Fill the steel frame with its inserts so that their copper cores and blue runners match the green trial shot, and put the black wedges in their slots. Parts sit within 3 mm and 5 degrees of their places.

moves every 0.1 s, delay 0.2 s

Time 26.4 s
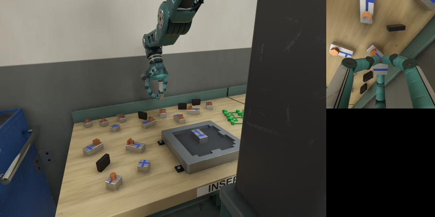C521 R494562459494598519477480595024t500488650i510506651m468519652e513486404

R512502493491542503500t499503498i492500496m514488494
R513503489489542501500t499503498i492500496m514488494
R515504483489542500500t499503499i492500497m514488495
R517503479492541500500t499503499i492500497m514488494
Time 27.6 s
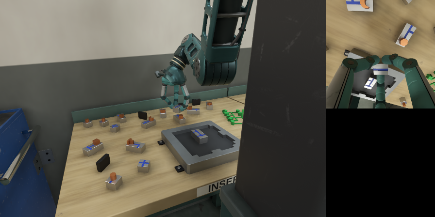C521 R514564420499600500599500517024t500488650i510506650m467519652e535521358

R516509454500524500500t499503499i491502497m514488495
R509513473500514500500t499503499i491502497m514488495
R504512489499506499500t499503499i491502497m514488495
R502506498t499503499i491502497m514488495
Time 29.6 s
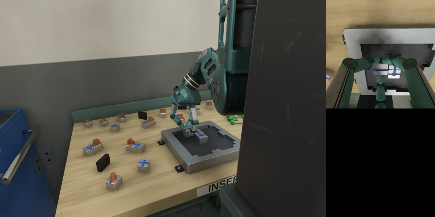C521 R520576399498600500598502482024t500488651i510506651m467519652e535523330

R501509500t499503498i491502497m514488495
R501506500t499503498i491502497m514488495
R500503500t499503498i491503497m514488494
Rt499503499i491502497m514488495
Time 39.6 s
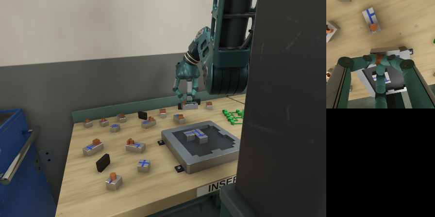C521 R524560421500600501591500458005t500482651i506504650m493504649e536523347

R496512468499492500500i462476454
R499514486499496500500i462476455
R500509496i462476455
R500503500i462476455m537478460
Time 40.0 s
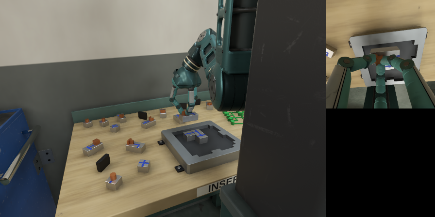C521 R521564403500600501596500472005t500482651i506504650m493504649e536523334

Ri462476455m537478460
Ri462476455m537478460
Ri462476455m537478460
Rt500538471i462476455m537478460
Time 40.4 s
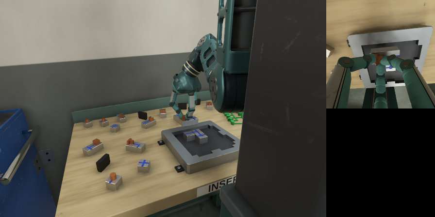C521 R521566403500600500596500473005t500482651i506504650m493504649e536523333

R500499500i462476455m537478460
Ri462476455m537478460
Ri462476455m537478460
R500499499i462476455m537478460
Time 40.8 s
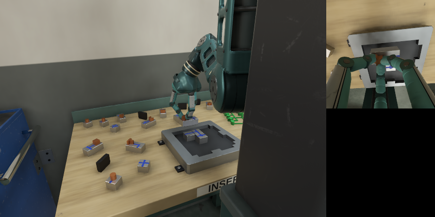C521 R521566403500600500596500473005t500482651i506504650m493504649e536523333

Ri462475455m537478460
Ri462475455m537478460
R499501500501500500500t500538470i462475455m537478460
R499505501502500499500i462475455m537478460
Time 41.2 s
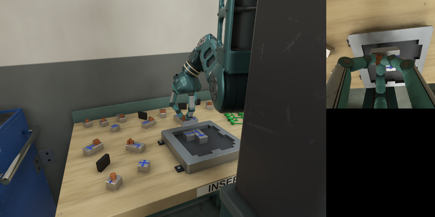C521 R521566402500600500596500473005t500482651i506504650m493504649e536523333

R499508501i462475455m536478461
R499508501i462475455m536478461
R500507500i462475455m536478461
R500505500i462475455m536478461
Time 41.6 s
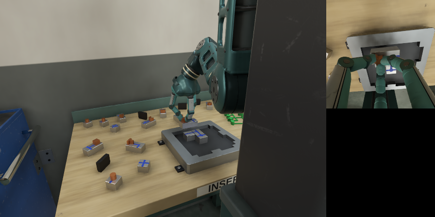C521 R520569403501600502596500473005t500482651i506504650m493504649e536523332

R500504499i462475455m536478461
R501504497i462475455m536478461
R501503497i462475455m536478461
R501502498i462475455m536478461
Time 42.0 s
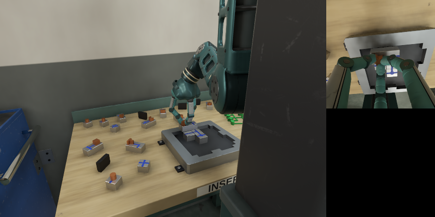C521 R521572403501600502596500473005t500482651i506504650m493504649e536523331

R500502500i462475455m536478461
R500502500i462475455m536478462
R500503500i462475455m536478462
R500505500i462475455m536478462
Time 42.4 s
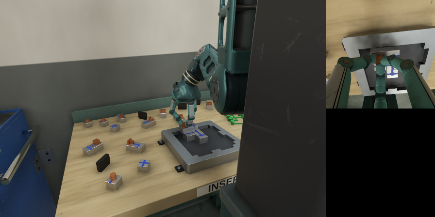C521 R521573402501600502596500473005t500482651i506504650m493504649e536523331

R500505500i462475455m536478462
R500504500i463475455m536478462
R500503500i463475455m536478462
Ri463475455m536478462
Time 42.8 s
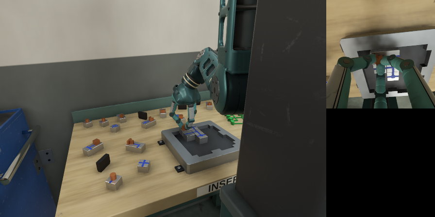C521 R521576402501600502596500473005t500482651i506504650m493504649e536523331

Ri463475455m536478462
Rt501539470i463475455m536478463
Ri463475455m536478463
R500500500t500522487i478484481m521487484
Rt500500499i499500500m501500500
Rt500499500i501500500m499500500
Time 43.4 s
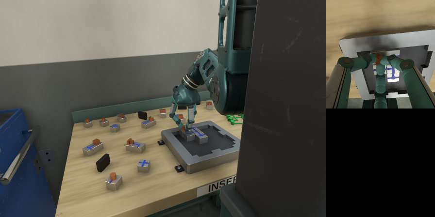C521 R521576402501600502596500473005t500482651i506504650m493504649e536523331

Rt500499500i501501500m499501500
R500501500t500499499i501501499m499501499
Rt500500499
hold
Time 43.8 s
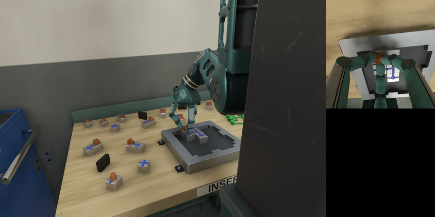C521 R521576402501600502596500473011t500479651i509505651m491505650e536523331

hold
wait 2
R500490500
R500481500
R498483501m499500500
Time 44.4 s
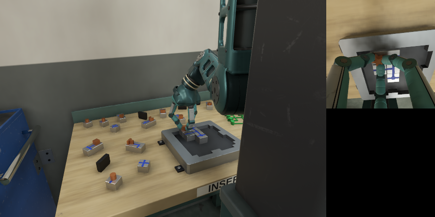C521 R521575402501600502596500473012t500478651i509505650m491505649e536523331

R494491503t500496501i509505501m492505502
R485497507t500489502i515508502m486508503
R476499512t500484502i519511502m482511503
R467500516t500481501i519511501m481511501
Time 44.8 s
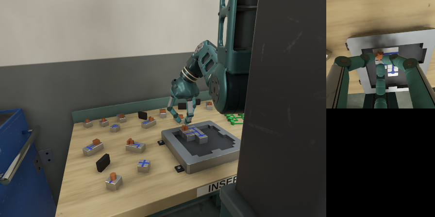C521 R518570404501600502596500473024t500475652i516509651m485509651e536523333

R461500518500499501500i514508500m485509500
R459500517500500501500t500494500i509505500
R458499516t500501500
R458499515500501501500t500502500
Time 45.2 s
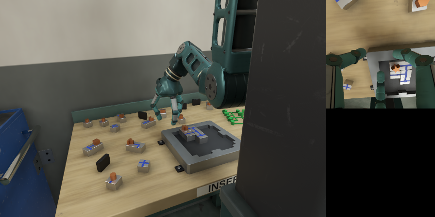C521 R502570412501600501596500473065t500457653i534520652m466520652e534523343

R457500515500502501500
R457500514500502500500
R457499513500502500500
R456499511500503501500
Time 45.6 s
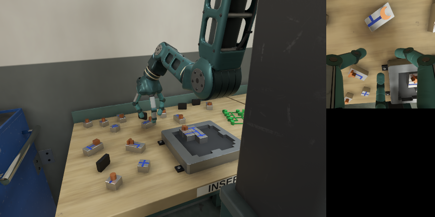C521 R483570419501600501596499471066t500459653i536521652m464521652e528521354

R456500510500504501500
R457500509500504501500
R457499508500503501500
R462499507500503501500
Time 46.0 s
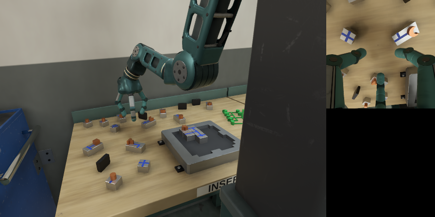C521 R464570424501600500594499466066t500459653i536521652m464521652e517517364

R470500505500503501500
R480501503
R488501501
R495501500
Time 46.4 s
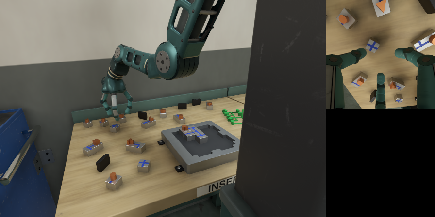C521 R451570427500600500593500462066t500459653i536521652m464521652e509512369

R499500500
hold
R500500500500501500500
R500500500
hold
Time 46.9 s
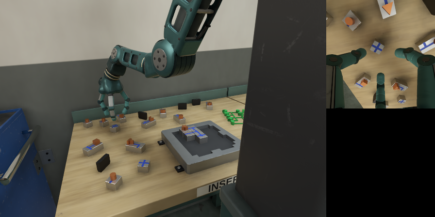C521 R449570427500600500593500462066t500459653i536521652m464521652e508512370

R500502500
R501511500
R502521501
R502526501
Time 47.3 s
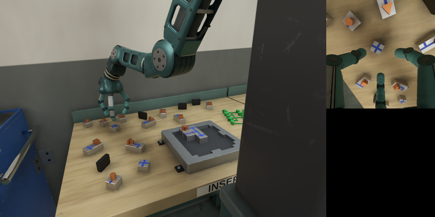C521 R449571427500600500592500461066t500459653i536521652m464521652e508512370

R501526501
R501520500
R501513500
R500508500
